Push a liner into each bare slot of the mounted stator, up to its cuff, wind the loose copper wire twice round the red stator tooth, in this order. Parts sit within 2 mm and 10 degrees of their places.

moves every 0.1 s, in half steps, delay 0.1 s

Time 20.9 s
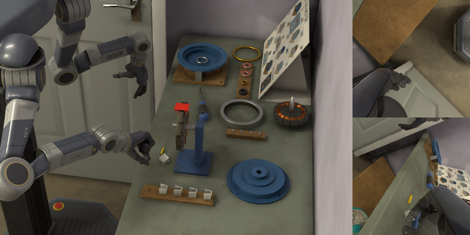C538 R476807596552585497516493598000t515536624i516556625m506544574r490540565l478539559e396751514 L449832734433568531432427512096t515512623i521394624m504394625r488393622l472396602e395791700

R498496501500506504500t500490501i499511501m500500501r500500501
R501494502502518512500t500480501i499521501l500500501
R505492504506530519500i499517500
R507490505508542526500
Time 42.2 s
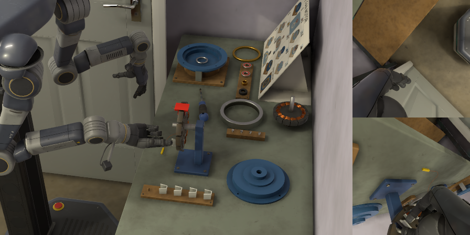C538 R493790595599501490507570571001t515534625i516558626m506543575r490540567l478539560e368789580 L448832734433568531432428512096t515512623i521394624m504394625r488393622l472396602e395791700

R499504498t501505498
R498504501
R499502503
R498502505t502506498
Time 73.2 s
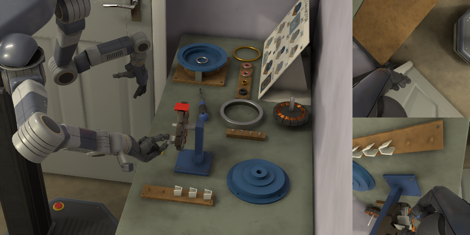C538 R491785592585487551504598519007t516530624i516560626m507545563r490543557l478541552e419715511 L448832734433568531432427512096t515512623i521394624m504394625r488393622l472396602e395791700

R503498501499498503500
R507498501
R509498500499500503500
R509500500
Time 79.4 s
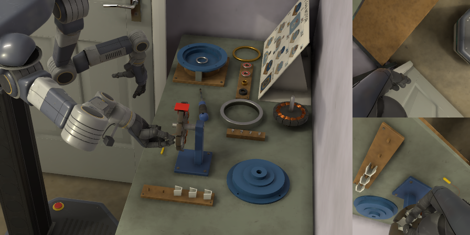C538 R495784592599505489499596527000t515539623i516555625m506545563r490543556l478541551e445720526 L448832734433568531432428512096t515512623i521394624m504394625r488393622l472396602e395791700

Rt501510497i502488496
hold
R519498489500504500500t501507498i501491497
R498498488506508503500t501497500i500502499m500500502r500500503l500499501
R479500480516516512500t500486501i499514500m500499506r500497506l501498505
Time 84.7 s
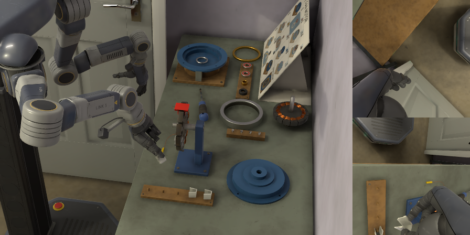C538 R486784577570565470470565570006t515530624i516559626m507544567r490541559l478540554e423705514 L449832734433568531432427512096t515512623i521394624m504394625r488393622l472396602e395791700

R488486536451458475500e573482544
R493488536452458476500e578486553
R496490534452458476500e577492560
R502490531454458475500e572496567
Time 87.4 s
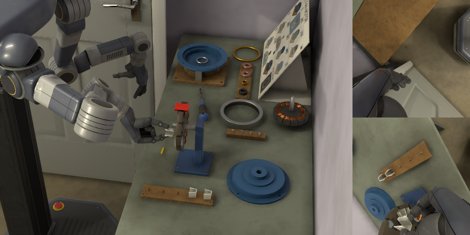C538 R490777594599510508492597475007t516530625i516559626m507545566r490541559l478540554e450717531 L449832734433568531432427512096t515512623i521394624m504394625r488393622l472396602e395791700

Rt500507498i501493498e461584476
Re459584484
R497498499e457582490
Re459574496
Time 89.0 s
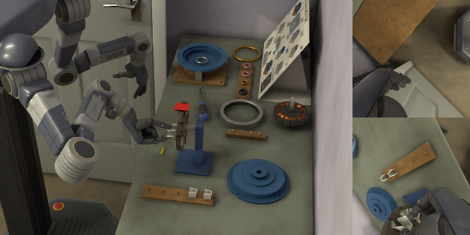C538 R492777593599510508492596472006t515530625i516559626m507545563r490543556l478541552e436745525 L448832734433568531432427512096t515512623i521394624m504394625r488393622l472396602e395791700

R508498498509500500500
R508500498
R508500498
R508498498
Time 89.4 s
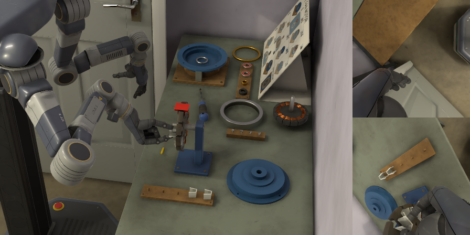C538 R493777593599510509492597478006t515530625i516559626m507545563r490543556l478541552e434745524 L448832734433568531432428512096t515512623i521394624m504394625r488393622l472396602e395791700

hold
hold
R506500499
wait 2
R500498500
R494498501500502500500
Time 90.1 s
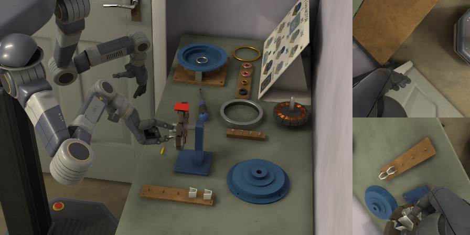C538 R493777593599510509492597478006t515531625i516559626m507545563r490543556l478541552e434745523 L448832734433568531432428512096t515512623i521394624m504394625r488393622l472396602e395791700

R493500504498512497500
R494500506497522495500
R496500505497518495500
hold
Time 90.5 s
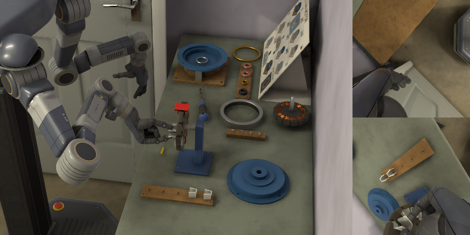C538 R493777593600508500492597477006t515530625i516559626m507545563r490543556l478541552e438748528 L449832734433568531432427512096t515512623i521394624m504394625r488393622l472396602e395791700

Rt502510497l500500499
hold
hold
hold
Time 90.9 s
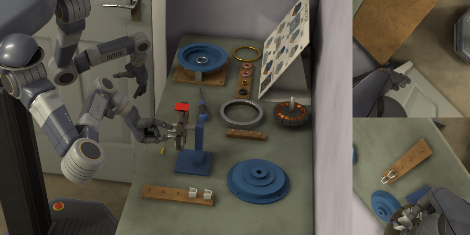C538 R493777593600507497493597477006t516531625i516559626m507545563r490543556l478541551e439749529 L448832734433568531432427512096t515512623i521394624m504394625r488393622l472396602e395791700

R497498499497496504500
R497498499494492506500
R500498500496494505500
R502500499
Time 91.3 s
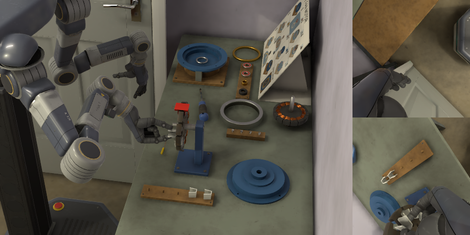C538 R493777593600509500491596474006t516531625i516559626m507545563r490543556l478541551e439748529 L448832734433568531432427512096t515512623i521394624m504394625r488393622l472396602e395791700

R504500500
R506498499
R505498497
R505500497
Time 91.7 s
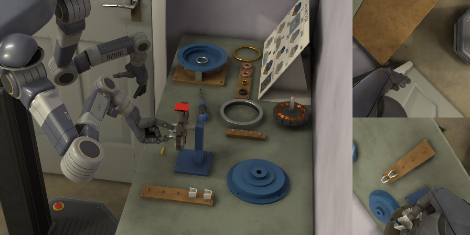C538 R494777593599510501490596474006t516531624i516559626m507545563r490543556l478541551e439747529 L448832734433568531432427512096t515512623i521394624m504394625r488393622l472396602e395791700

hold
hold
Rt501507499i501493498
R502498499499502498500t500502499i500498499
R499498498499504498500t500499500i500501500
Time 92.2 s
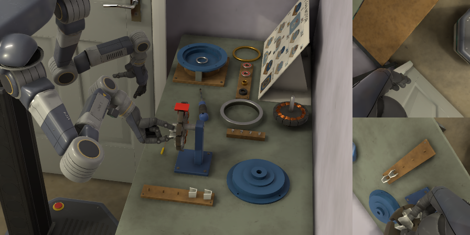C538 R494778593599510501490596474006t515530624i516559626m507545563r490543556l478541551e439747528 L448832734433568531432428512096t515512623i521394624m504394625r488393622l472396602e395791700

R496498500501506497500t500498500i500502500
R488496502501512497500t501497500i500503500
R480496505500516496500t501496500i500504500
R480496505500516496500t500498500i499506499m500500502r500499502l501499504
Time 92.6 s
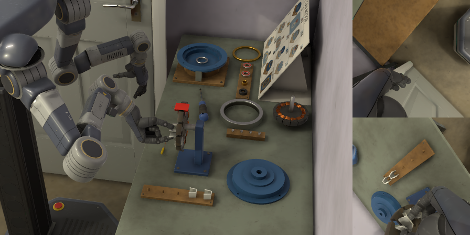C538 R493777593600509495490596474010t515528625i516562626m507545563r490543556l478541551e441749531 L449832734433568531432427512096t515512623i521394624m504394625r488393622l472396602e395791700

R483498503500514496500t499500500m500499507r500498506l500499503
R489498501501510497500i499502500m500499505r500499504l501498506
Rl500500503
Ri500499500m499500502r500500502l500500503
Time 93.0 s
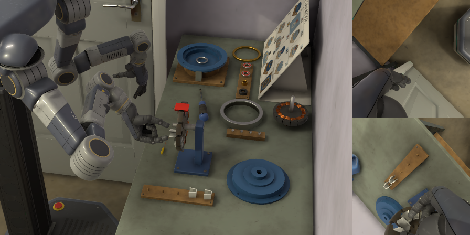C538 R490777593599506485491596475014t515527624i515568625m507543569r490541561l478540555e444753536 L448832734433568531432427512096t515512623i521394624m504394625r488393622l472396602e395791700

Rl500500502
Rt500505500i501495500m500500505r500499505l501499503
hold
Rt500505500i500495500
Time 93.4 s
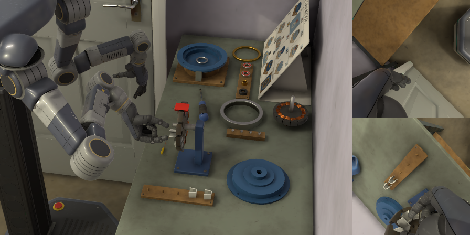C538 R490777593599506485490597476012t515528624i515566626m506543571r490541564l478539559e444753536 L448832734433568531432427512096t515512623i521394624m504394625r488393622l472396602e395791700

Rt500505500i500494500
R499500498499500498500t500501500i500498500
R502500499t501512496i502487496m500500499r500500498l500500499
R503500498t500502500i500498500m499500501r500500499l501500500
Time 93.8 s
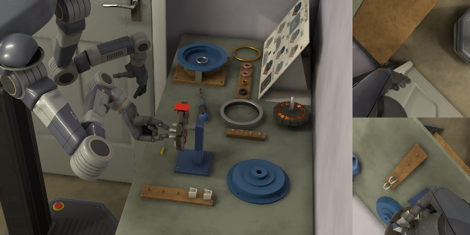C538 R490777593599505485491597475003t515534625i516560626m507543574r490540566l479539560e444753536 L448832734433568531432427512096t515512623i521394624m504394625r488393622l472396602e395791700

R505500497t501509497i502491497m500500499r500500499l500500499
R509500495t502515494i503485493m500500497r500500497l501500497
R513500495500500500500t499497501i499504501m500500501r500500501l500500501
R516502496t499495502m500500502l500500501
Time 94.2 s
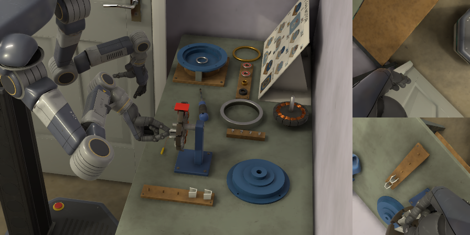C538 R491777593599505485491596475000t516540622i518551623m506543572r490540564l479539558e444752536 L448832734433568531432428512096t515512623i521394624m504394625r488393622l472396602e395791700

Rt499494502
Ri499507502
R511502496t500494502i498508502
Rt500493502i498509503
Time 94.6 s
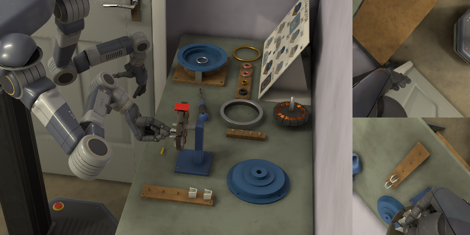C538 R492777592599505485491596475000t515539623i517552623m506543574r490540566l479539559e444752535 L448832734433568531432428512096t515512623i521394624m504394625r488393622l472396602e395791700

R511502496i498511503
R513502495t500492503i498512504
R515504494i498513504
R521504493t501492503i498514504
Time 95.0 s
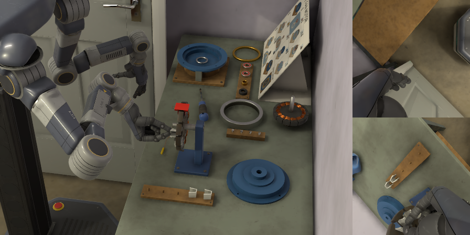C538 R492777592599505485491596475000t515538624i517552624m506543574r490540566l479539559e444752535 L448832734433568531432428512096t515512623i521394624m504394625r488393622l472396602e395791700

R527504491t501491502i498516503
R533506489t501490502i497517504
R537506488i497518504
R539506487t501489502i497520504
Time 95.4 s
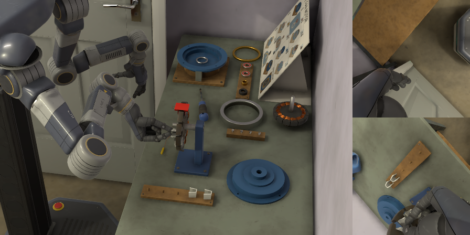C538 R493777592599505486491597475000t515538624i517552624m506543574r490540566l479539559e443751535 L448832734433568530432428512096t515512623i521394624m504394625r488393622l472396602e395791700

R540506489i497521504
Rt501488502i496522504
Ri496523504
Rt501487503i496524504
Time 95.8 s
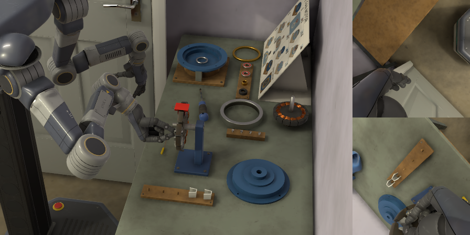C538 R495777592599505486492596475000t515538623i517552624m506543574r490540566l479539559e443751534 L447832734433568531432428512096t515512623i521394624m504394625r488393622l472396602e395791700

Ri496526504
Rt501497501i499508503
Rt501506498i500497499m500500497r500500498l500501498
R527506491501502502500t501509497i501494498l501500498
R510504490506506503500t501502499i500501500m500500498
R491504489516514507500t500490502i499513502m500500501r500500501l500500501e483524498
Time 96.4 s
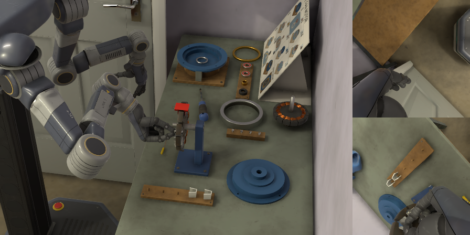C538 R495777592599505485491597476000t515539622i517551623m506543572r490540564l479539558e443751534 L448832734433568530432428512096t515512623i521394624m504394625r488393622l472396602e396791700

R477500483531524515500t501482502i498521502m500500502r500500502l500500502
R467496477545534518500t502483501i498522502m500500502
R467492475552538519500t501488501i499511501
R475490473555540520500t500496500
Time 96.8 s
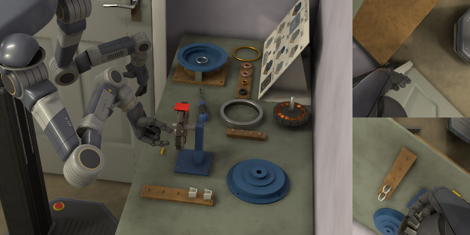C538 R491777587593522469478597505021t515522624i515572625m506543574r490540566l479539559e438758534 L449832734433568531432427512096t515512623i521394624m504394625r488393622l472396602e396791700

R489494467555542520500
R500498463555542520500t500501500e460524495
R506500462556540521500e465510487
R510502460556540521500e468514493
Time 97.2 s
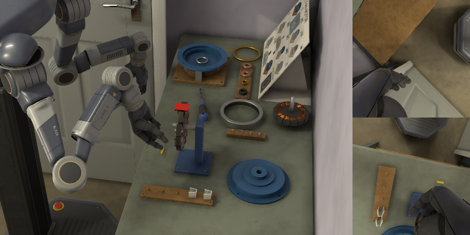C538 R488777579575552458473581552024t515520624i515574626m506543574r490540566l479539560e428766534 L448832734433568531432427512096t515512623i521394624m504394625r488393622l472396602e395791700

R517508461555540520500
R524512461555540520500
R533518461555540520500
R542528460555542520500
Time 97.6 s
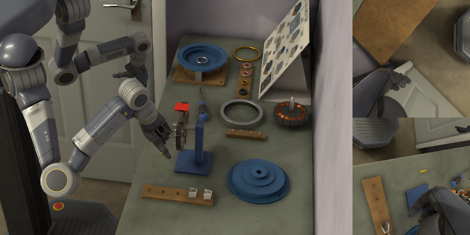C538 R492781571552579467484547587024t515520624i515574626m506543574r490540566l479539560e422770534 L448832734433568531432428512096t515512623i521394624m504394625r488393622l472396602e395791700

R555542462553540521500
R562554467552538519500
R562562479543532515500
R553566488531524510500
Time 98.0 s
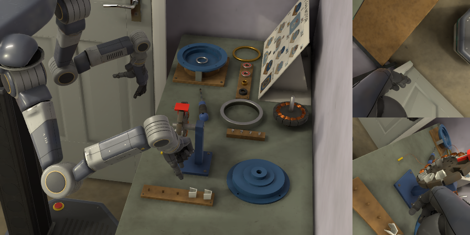C538 R504791564531595490508508599024t515520624i515574626m506543574r490540566l479539560e422773538 L449832734433568531432427512096t515512623i521394624m504394625r488393622l472396602e395791700

R535558497516514505500
R516544500505506502500
R504522503
R499506503
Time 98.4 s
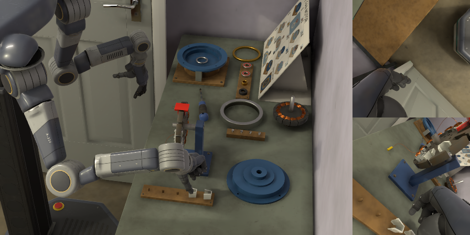C538 R511803564526597499517497598024t515520624i515574626m506543574r490540566l479539560e424775541 L449832734433568531432427512096t515512623i521394624m504394625r488393622l472396602e395791700

R498500501
hold
R497502499t500504500i500495500
R497514499t500512500i501487500
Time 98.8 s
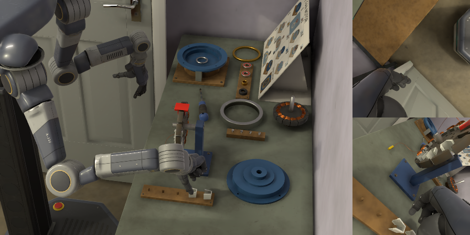C538 R511803564526597498517497599023t515520624i515574626m506543574r490540566l479539560e424775541 L448832734433568531432427512096t515512623i521394624m504394625r488393622l472396602e395791700

R500526500502500499500t500512500i501487500
R500524500t500512500i500493500
R497516499t500504500i500494500
R497510499t500501499i500495498
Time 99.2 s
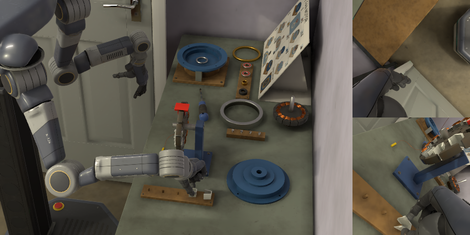C538 R511808564527596499517496599006t515532625i516563626m506543574r490540566l479539560e423776542 L448832734433568531432427512096t515512623i521394624m504394625r488393622l472396602e395791700

R498504501t501503498i501490497m500500498r500500498l500500498
Rt501505498i501493497m500500497r500500497
Rt501508498i501494499m500500497r500500497l501500497
Rm500500497r500500497
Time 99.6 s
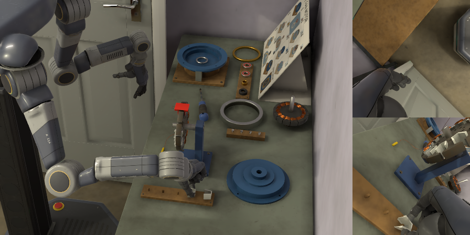C538 R511809564526596499517496599006t515530624i516559625m507544572r490540564l479539558e423777543 L449832734433568531432427512096t515512623i521394624m504394625r488393622l472396602e395791700

R497496499m500500497r500500497l501501498
R497488499
R500476500t501506499i501493498m500500497r500501498l500501498
R498462501
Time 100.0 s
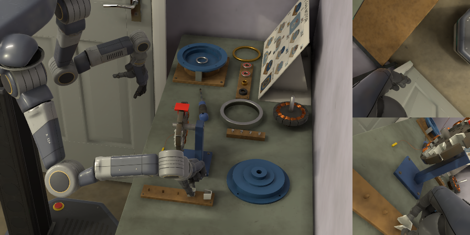C538 R511807564526596499517496599006t515531624i516560626m507544569r490540561l479540555e423777543 L449832734433568531432427512096t515512623i521394624m504394625r488393622l472396602e395791700

R494450501497500499500
R479440503492494498500
R459432509482484496500
R439428523469470494500
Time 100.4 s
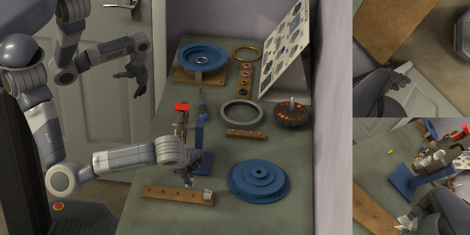C538 R508796564528596495513501599006t515531625i516560626m507544567r490541560l479540554e424775541 L449832734433568531432427512096t515512623i521394624m504394625r488393622l472396602e395791700

R428428531457458492500
R432438538448452490500e511462466
R443450541447450488500e519436448
R454464540448450490500e528414440
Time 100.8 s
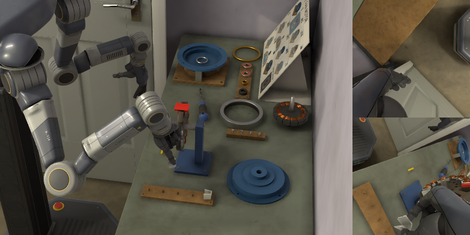C538 R494781570540588475484534593006t515531625i516560626m507544567r490541560l479540554e424770535 L448832734433568531432427512096t515512623i521394624m504394625r488393622l472396602e395791700

R460474539447450491500e539396446
R468480541448450490500e552380462
R474484540448452490500e559388483
R478486538448452490500e567390506
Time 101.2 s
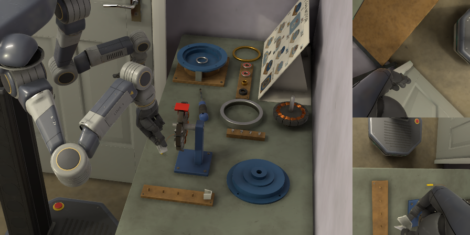C538 R487775578559570461459568560006t515531625i516560626m507544567r490541560l479540554e433748524 L448832734433568531432427512096t515512623i521394624m504394625r488393622l472396602e395791700

R481488536448450490500e568402524
R487492535448450490500e568408540
R491494533448452490500e567416554
R495496532448452490500e564414569
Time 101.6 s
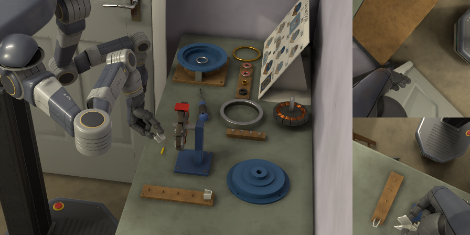C538 R485772586579548463452587511006t515531625i516560626m507544567r490541560l479540554e448726529 L448832734433568531432427512096t515512623i521394624m504394625r488393622l472396602e395791700

R499498531448450490500e556434574
R502498529448450490500e548438581
R507500524450452489500e538444584
R513500518455458489500e529458571
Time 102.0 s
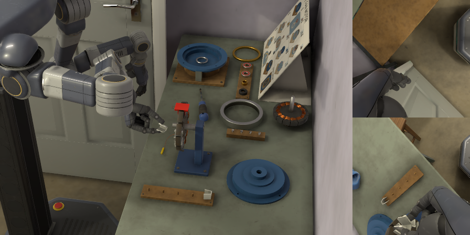C538 R486771593594529481465585459006t515531625i516560626m507544567r490541560l479540554e460710546 L449832734433568531432427512096t515512623i521394624m504394625r488393622l472396602e395791700

R514502513461464492500
R516500507472474495500
R517500502485484497500
R509500500493492499500
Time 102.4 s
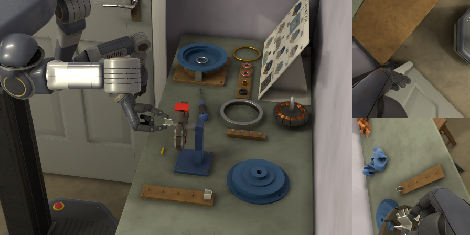C538 R490771597598521498483572432006t515531625i516560626m507544567r490541560l479540554e464703559 L449832734433568531432427512096t515512623i521394624m504394625r488393622l472396602e395791700

hold
hold
R503500498500502500500t501509497i501492497r500501499l500500499
R509502495t501510497i502491497m500501498r500501498l500501498
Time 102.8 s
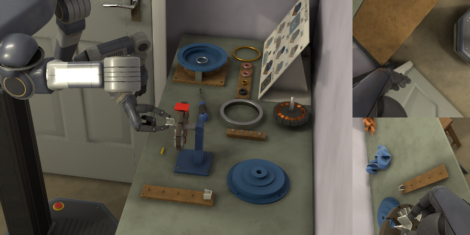C538 R491771597598521500485570431006t515531625i516559626m507544567r490541560l479540554e464703559 L449832734433568531432427512096t515512623i521394624m504394625r488393622l472396602e395791700

R510502494500502500500
R510500497i501491497m500501497r499501498
R508498498l500501499
R507498496
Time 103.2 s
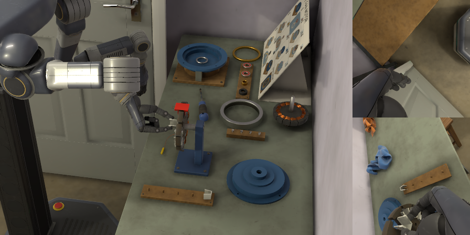C538 R493771596598521499484570431006t515532624i516559626m507545564r490542557l478541552e464703558 L449832734433568531432427512096t515512623i521394624m504394625r488393622l472396602e395791700

R507498496
hold
R503498498
Rm500500499r500501499
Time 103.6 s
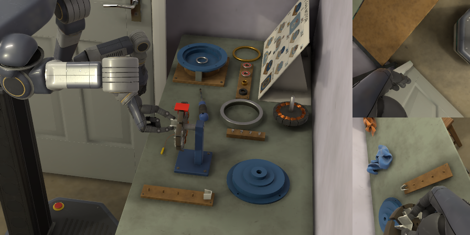C538 R494771596598521499484570431006t515532624i516560626m507545563r490542557l478542551e464702558 L448832734433568531432428512096t515512623i521394624m504394625r488393622l472396602e395791700

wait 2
Rt501504499i501495499
R501498497499502498500t500499500i500499500m500500501
R499498498500504496500t500499500i500501500
R496498500499506494500t500497500i500502500
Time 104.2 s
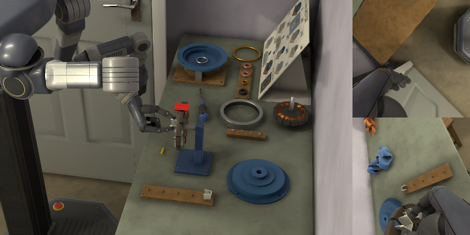C538 R494771596598521498484570430008t514531624i515561626m507545563r490543556l478542551e464702558 L448832734433568531432427512096t515512623i521394624m504394625r488393622l472396602e395791700

R488498502498512488500t500497500i499504500
R481498506497518483500t500497500
R481498506497518483500t501499500i500504499m500500501r500499501l500500501e517512555
R484498504497516486500m500500502r500499502l500498503e513496555
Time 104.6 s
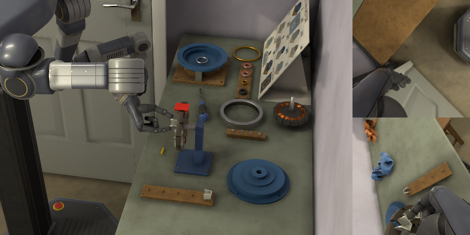C538 R492770596599511488484571431013t514527624i515565626m507545563r490543556l478542551e467707564 L449832734433568531432427512096t515512623i521394624m504394625r488393622l472396602e395791700

R489498501m500498505r500497504l501497504e505498529
Rm500499504r500498507l500499504e500500509
Rm499499507l500500503
Ri500499500r500500504l500500503
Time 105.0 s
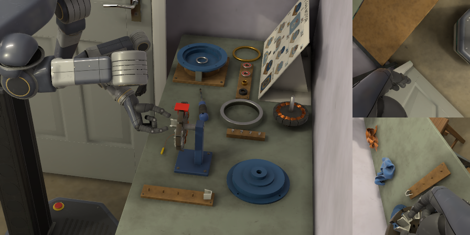C538 R491770597598506482483571431013t515528624i515567625m507544568r490540562l478540556e468706571 L449832734433568531432427512096t515512623i521394624m504394625r488393622l472396602e395791700

Rt500504500i500497500m500500505r500500503l501499503
R499500498500502500500i501491500
R498500497t500504500i500496500
Rt500504500i500496500
